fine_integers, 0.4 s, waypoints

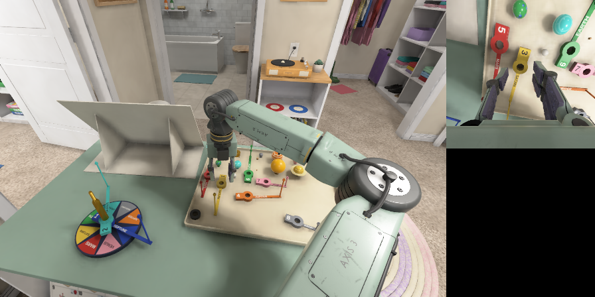R 722 -36 56, 0 0 -100, 4 -100 0, 47. Base. Camera 242 -6 532, 79 -6 -61, -7 -100 0
72240,-3650,5635,-31390,-624,-24,4735,0,0,0

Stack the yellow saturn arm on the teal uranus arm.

72314,-3538,2787,-31387,-627,-41,4735,-9,-22,0
